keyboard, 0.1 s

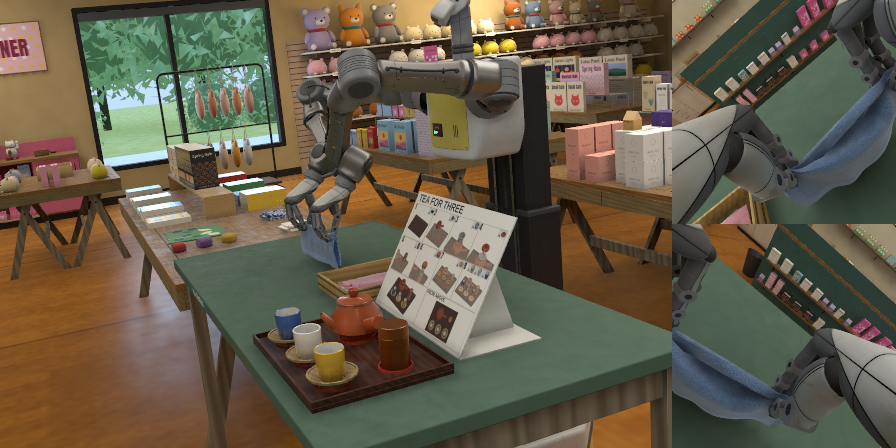R -157 477 2181, 0 100 -1, -89 -1 -46, 4, tips 15 28 134, 24 48 133, 6 50 135, -11 52 132. L -78 479 2028, 0 100 -1, 96 0 28, 3, tips 16 -35 134, 25 -53 135, 7 -55 137, -12 -52 132. Base. Camera 593, -2 21 98, 99 11 0

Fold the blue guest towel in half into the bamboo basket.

R> r7 x4 L> r7 x3
